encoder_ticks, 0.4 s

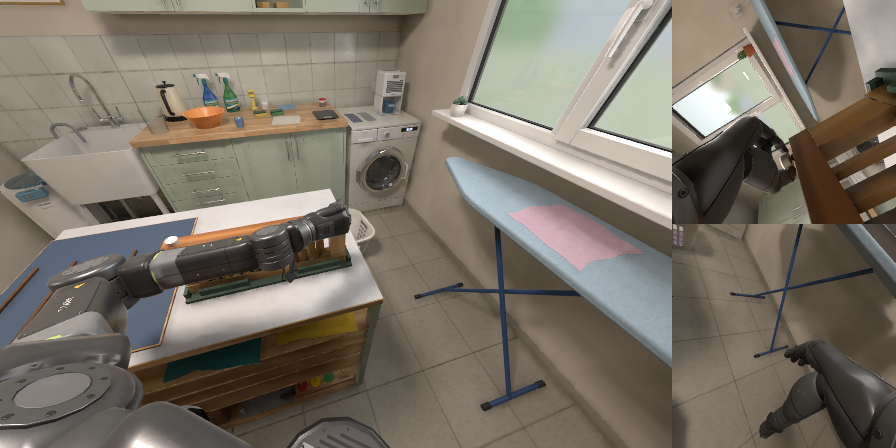R joints -38 16 17 112 14 -42 11, 212 -397 665, -3 -3 -100, 95 -30 -2, 96, tips 15 -12 123, 21 106 124, 4 106 125, -13 107 122, -28 104 102. L joints 45 60 -57 128 -1 -39 -15, 523 191 1060, 96 24 -17, -24 97 1, 10, tips 15 -29 124, 15 -63 125, 7 -45 63, -10 -42 56, -22 -42 51. Torso joints 323. Base. Head 20 40. Camera 79 29 1423, 71 26 -66, 34 -94 -1
1612,2225,2247,3324,2209,1569,2179,96,15,-12,123,21,106,124,4,106,125,-13,107,122,-28,104,102,2562,2727,1404,3499,2038,1599,1876,10,15,-29,124,15,-63,125,7,-45,63,-10,-42,56,-22,-42,51,323,0,0,2048,2276,2503

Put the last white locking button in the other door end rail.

1612,2225,2247,3324,2209,1568,2179,96,15,-12,123,21,106,124,4,106,125,-13,107,122,-28,104,102,2544,2723,1406,3492,2017,1607,1884,0,16,-44,119,17,-49,120,7,-45,63,-10,-42,56,-21,-41,51,323,0,0,2048,2276,2503
